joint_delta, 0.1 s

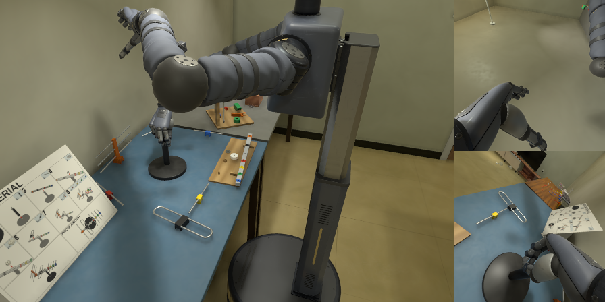R joints 63 14 -85 72 93 -54 -50, 509 65 136, 0 0 -100, -12 99 0, 0, tips 18 41 122, 23 52 124, 6 53 123, -10 43 56, -22 42 51. L joints 117 70 -101 127 56 -26 11, 548 165 545, 79 -11 -61, -26 84 -48, 96, tips 15 12 123, 21 -106 124, 4 -106 125, -13 -107 122, -28 -104 102. Torso joints 831. Camera -51 993 792, 27 -79 -55, -95 -32 0

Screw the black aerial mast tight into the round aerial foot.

R505501499518493499521501t498503498i499500499m500501499r500500502l501500501 L500501500501500500500500i500500500m500500500
